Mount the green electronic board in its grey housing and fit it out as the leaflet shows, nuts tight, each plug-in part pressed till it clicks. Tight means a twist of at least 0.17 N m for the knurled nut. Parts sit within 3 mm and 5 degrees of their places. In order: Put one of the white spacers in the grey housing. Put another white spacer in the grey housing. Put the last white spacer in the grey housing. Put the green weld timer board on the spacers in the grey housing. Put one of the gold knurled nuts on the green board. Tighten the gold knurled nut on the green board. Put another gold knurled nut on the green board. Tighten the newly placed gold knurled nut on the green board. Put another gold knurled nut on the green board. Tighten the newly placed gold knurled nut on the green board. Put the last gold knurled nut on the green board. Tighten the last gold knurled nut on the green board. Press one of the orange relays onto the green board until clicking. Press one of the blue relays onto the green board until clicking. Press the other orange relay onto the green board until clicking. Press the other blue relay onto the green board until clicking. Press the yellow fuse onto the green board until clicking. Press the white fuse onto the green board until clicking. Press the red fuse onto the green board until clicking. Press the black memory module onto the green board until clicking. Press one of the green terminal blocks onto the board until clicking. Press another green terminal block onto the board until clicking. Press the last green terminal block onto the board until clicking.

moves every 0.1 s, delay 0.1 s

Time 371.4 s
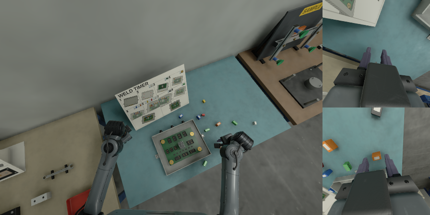C568 R593706270500600500535500406049e561649188 L450697283500600500565500424032e433649194

hold
R500507500500499500500
R500513500500497500486
R500515500500496500500
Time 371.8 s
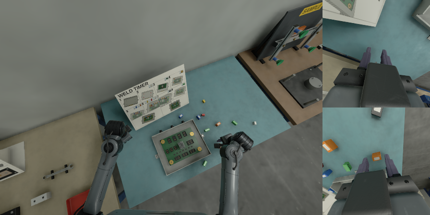C568 R593707270500600500535500406049e560649189 L450697283500600500565500424032e432649194

R501514500500497500500
R500508499
hold
R500500500
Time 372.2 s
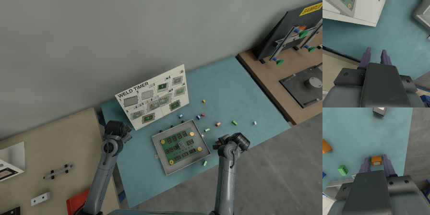C568 R593713270500600500539500408034e556649190 L450697283500600500565500424032e432649194

R501500500500499500481
hold
R500500500500500500500
hold
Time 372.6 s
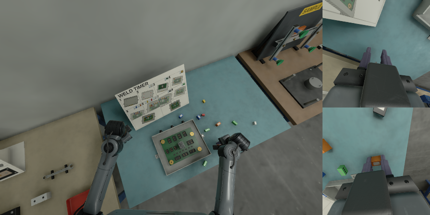C568 R594713270500600500540500408027e556649190 L450697283500600500565500424032e432649194

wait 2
R498491500
R495480501
R486472503
R474469505
